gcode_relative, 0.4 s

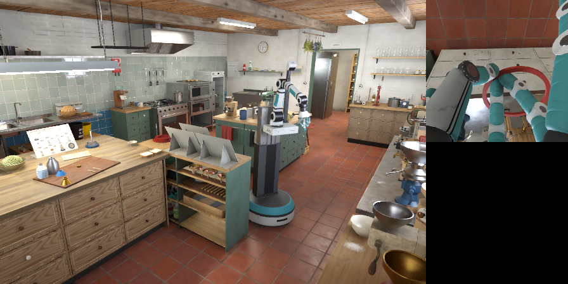R 528 2 358, 6 16 -99, 34 92 17, 4, tips 0 -9 147, 96 -31 142, 7 8 147, -7 8 147, -89 -29 145. Base. Camera 2565 -1639 975, -90 32 -30, 34 94 0

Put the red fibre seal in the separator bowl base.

G91 G1 X-0.3 Y-0.2 Z0.1 A0.0 B0.0 C0.0 S0.0
M100 (base) -65.5 -36.5 0.5
